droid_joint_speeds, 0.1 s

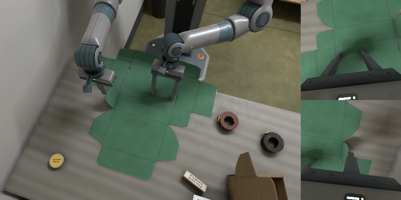R joints 33 4 -13 69 10 -100 10, 661 -210 876, 0 -1 -100, 0 -100 1, 0. L joints 26 11 -57 87 11 -80 55, 574 32 818, 35 0 -94, 0 -100 0, 83. Torso joints 935. Base. Camera 962 92 1686, -36 -11 -92, -29 96 0

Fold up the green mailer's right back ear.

[0.02, -0.24, -0.12, -0.19, -0.13, 0.15, 0.18, 1.00, 0.00, 0.00, 0.00, 0.01, -0.01, -0.01, 0.01, 0.35, 0.001, 0.000, 0.000, 0.00]
